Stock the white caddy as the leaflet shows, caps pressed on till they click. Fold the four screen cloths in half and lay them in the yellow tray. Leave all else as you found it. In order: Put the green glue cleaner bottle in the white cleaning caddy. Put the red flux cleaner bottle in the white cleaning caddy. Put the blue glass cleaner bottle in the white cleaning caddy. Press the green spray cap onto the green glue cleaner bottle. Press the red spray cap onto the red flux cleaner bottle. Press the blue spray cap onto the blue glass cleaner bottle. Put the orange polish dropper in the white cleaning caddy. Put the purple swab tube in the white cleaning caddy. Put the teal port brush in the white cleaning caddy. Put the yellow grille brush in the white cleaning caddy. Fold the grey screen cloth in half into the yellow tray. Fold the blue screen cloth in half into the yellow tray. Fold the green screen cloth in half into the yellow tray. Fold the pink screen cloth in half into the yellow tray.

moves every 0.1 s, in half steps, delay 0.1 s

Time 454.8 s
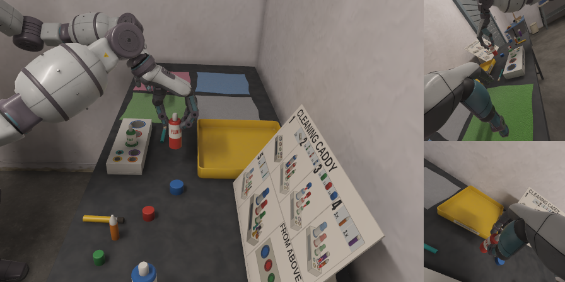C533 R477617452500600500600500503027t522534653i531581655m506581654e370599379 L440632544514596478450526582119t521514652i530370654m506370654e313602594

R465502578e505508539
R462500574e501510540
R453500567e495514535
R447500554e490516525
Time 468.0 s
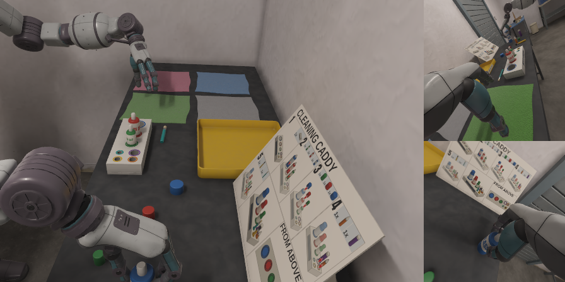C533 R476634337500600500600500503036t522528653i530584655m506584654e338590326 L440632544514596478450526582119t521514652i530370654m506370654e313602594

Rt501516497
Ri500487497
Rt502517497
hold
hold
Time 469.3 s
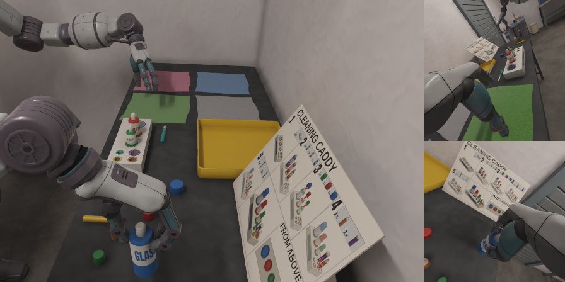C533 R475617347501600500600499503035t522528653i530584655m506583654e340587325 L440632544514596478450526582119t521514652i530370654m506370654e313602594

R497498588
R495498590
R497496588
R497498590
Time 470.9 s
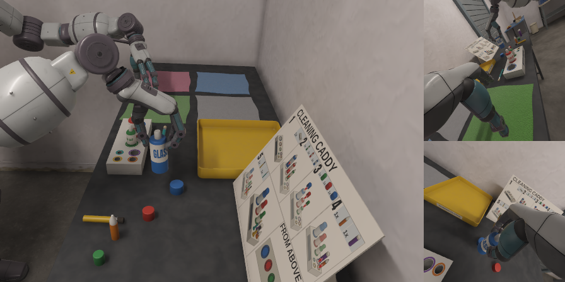C533 R472616422500600500600500503035t522528653i530584655m506583654e358601357 L440632544514596478450526582119t521514652i530370654m506370654e313602594

R497498588
R495498589e525502553
R495498589e525500553
R497496590e524500557
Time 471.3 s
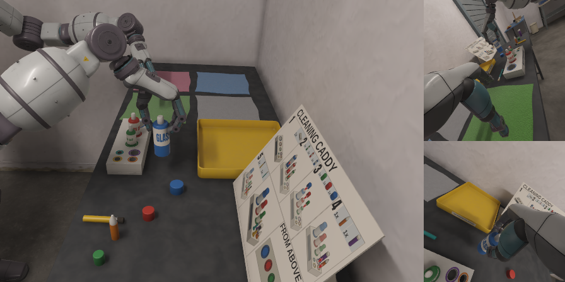C533 R471615441500600500600500503035t522528653i530584655m506583654e363602369 L440632544514596478450526582119t521514652i530370654m506370654e313602594

R497498590e521502560
R497498588e521500560
R497496588
R495498589
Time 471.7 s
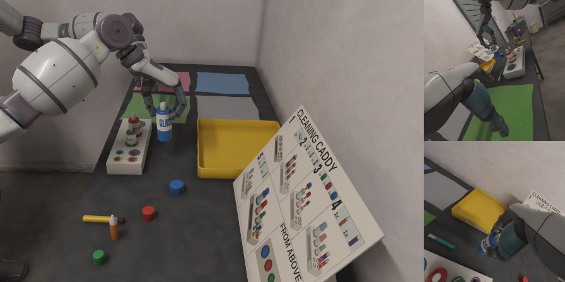C533 R470615462500600500600500503035t522528653i530584655m506583654e369602385 L440632544514596478450526582119t521514652i530370654m506370654e313602594

R492496587
R489498584
R479500575
R466502567
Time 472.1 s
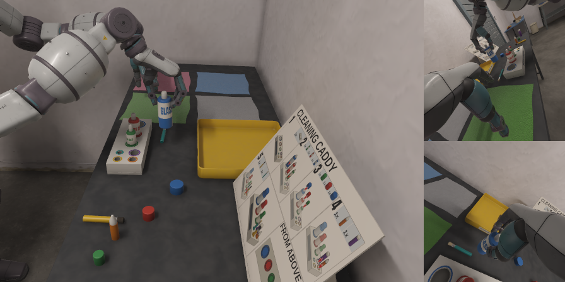C533 R469615478500600500600500503035t522528653i530584655m506583654e371602395 L440632544514596478450526582119t521514652i530370654m506370654e313602594

R451504553e490514525
R438506542e483518512
R426506536e477524508
R422508531e472528505
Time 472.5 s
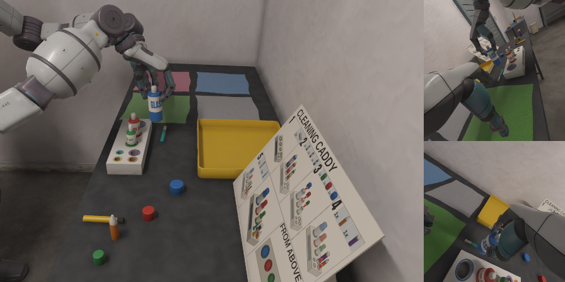C533 R455616489501600500600499503035t522528653i530584655m506583654e368606402 L440632544514596478450526582119t521514652i530370654m506370654e313602594

R431516522
R450520513
R468526507
R482528502
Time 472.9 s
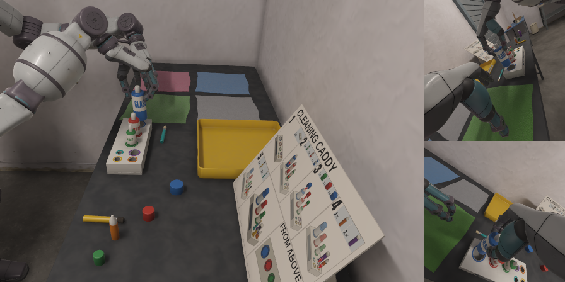C533 R444619493501600500600499503035t522528653i530584655m506583654e363610402 L440632544514596478450526582119t521514652i530370654m506370654e313602594

R491518499
hold
hold
hold
hold
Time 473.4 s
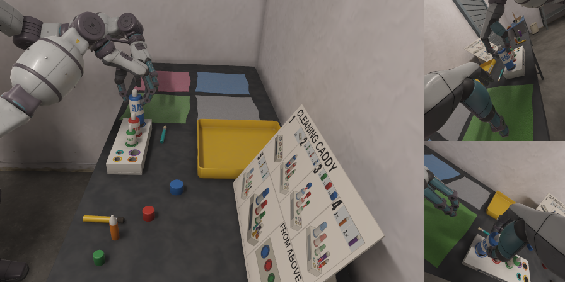C533 R443622493500600500600500503035t522528653i530584655m506583654e361612401 L440632544514596478450526582119t521514652i530370654m506370654e313602594

R500502500
R497504499
R497508499
R499510498
R500512500
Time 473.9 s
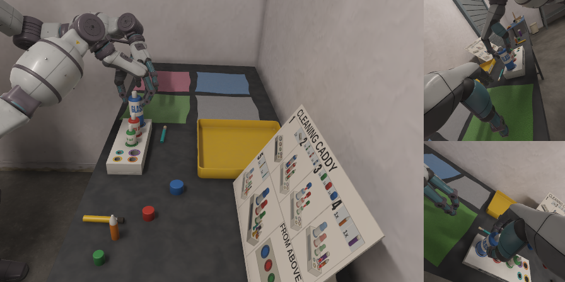C533 R442624493500600500600500503035t522528653i530584655m506583654e360613401 L440632544514596478450526582119t521514652i530370654m506370654e313602594

R500512500
R500510500
R500510500
R500510500
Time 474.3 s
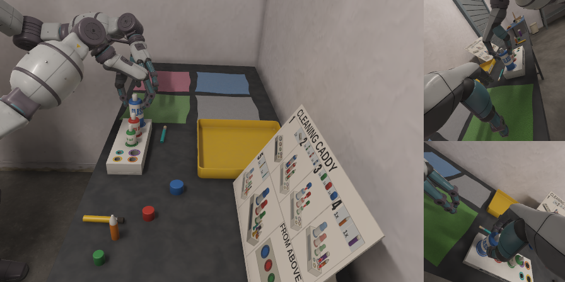C533 R442626493500600500600500503035t522528653i530584655m506583654e359613401 L440632544514596478450526582119t521514652i530370654m506370654e313602594

R500512500
R500510500
R500510500
R500510500
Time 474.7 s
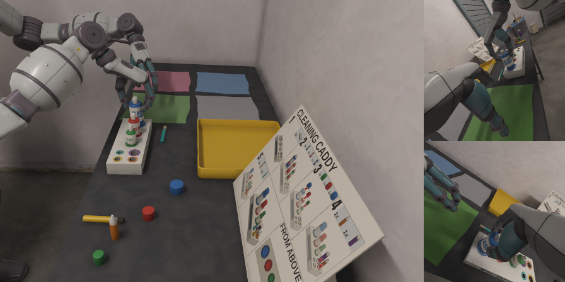C533 R442629493500600500600500503035t522528653i530584655m506583654e358614400 L440632544514596478450526582119t521514652i530370654m506370654e313602594

R500512500
R500512500
R500512500
R499510498e498500494
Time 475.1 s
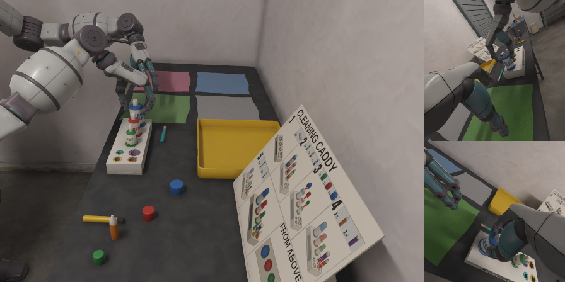C533 R442632493500600500600500503035t522528653i530584655m506583654e357615400 L440632544514596478450526582119t521514652i530370654m506370654e313602594

R499510498e500500494
R500510500e499502496
R500514500e495504498
R500498500
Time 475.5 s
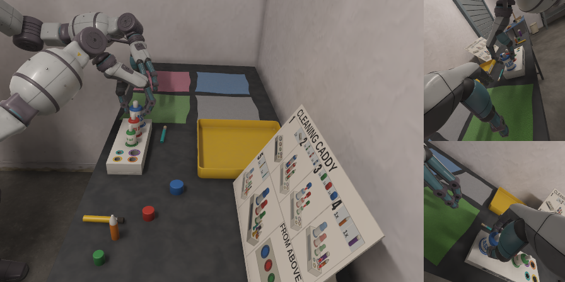C533 R442632493500600500600500503035t522528653i530584655m506583654e357615400 L440632544514596478450526582119t521514652i530370654m506370654e313602594

R499498498
hold
hold
hold
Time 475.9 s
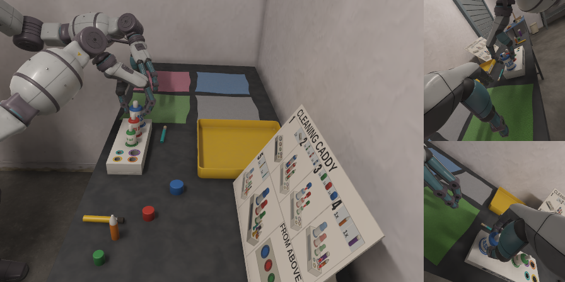C533 R442632493500600500600500503035t522528653i530584655m506583654e357615400 L440632544514596478450526582119t521514652i530370654m506370654e313602594

hold
Rt502511498i500491498m500497499
Rt500502500i500499500m500499500
Rt500499500i500501500m500501500
hold
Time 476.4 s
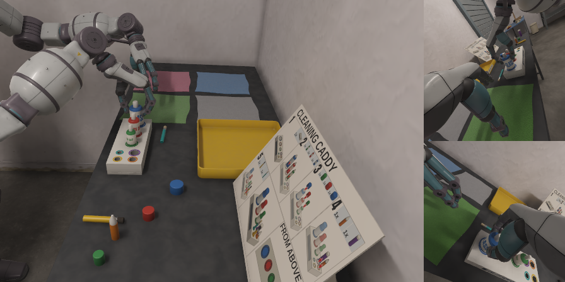C533 R442632493500600500600500503037t522527654i530585655m506584654e357615400 L440632544514596478450526582119t521514652i530370654m506370654e313602594

R500502500t500499500i500501500m500501500
Rm500501500
Rt500496500i500504500m500505500
Rt500493500i500510500m500509500
Rt500492500i500512499m500511500
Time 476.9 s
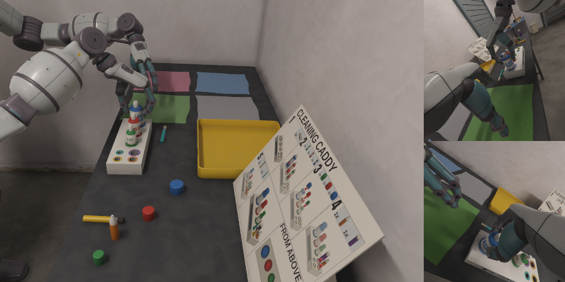C533 R442632493500600500600500503042t522525654i530588655m506586655e357615400 L440632544514596478450526582119t521514652i530370654m506370654e313602594

Rt500493500m500510500
Rt500497500
Ri500501500
hold
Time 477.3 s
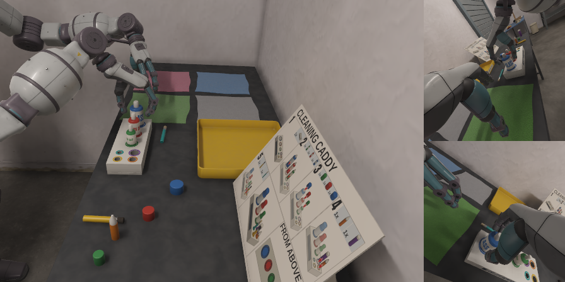C533 R442632493500600500600500503063t522516654i530600654m506600655e357615400 L440632544514596478450526582119t521514652i530370654m506370654e313602594

hold
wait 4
R500480500
R500456500
R500432500
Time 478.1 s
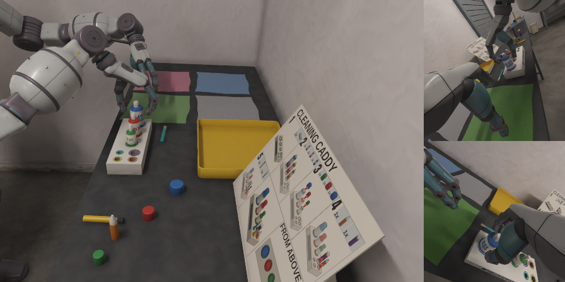C533 R442628493500600500600500503063t522516654i530599654m506600655e358614400 L440632544514596478450526582119t521514652i530370654m506370654e313602594

R497422499e532472508
R497420492e547456484 L500500500
R500430481e557442457
R501452460e546448438
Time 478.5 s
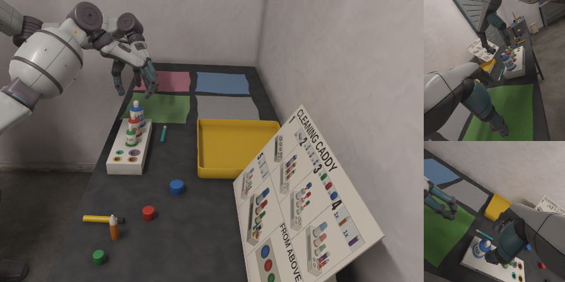C533 R442612491501600500600499503063t522516654i530599654m506600655e367606397 L440632545514596478450527582119t521514652i530370654m506370654e313602594

R503470440e520470436
R503488423e496492434
R502494415e482500430
R501500411e477500428
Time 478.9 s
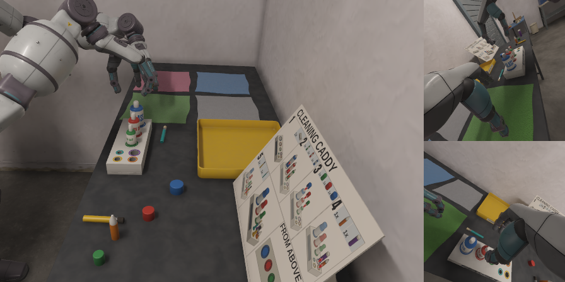C533 R443608478501600500600499503063t522516654i530599654m506600655e369602386 L440632544514596477450526582119t521514652i530370654m506370654e313602594

R503498412e477498428
R503502412e473498429
R503502412e471496429
R503500410e469492428
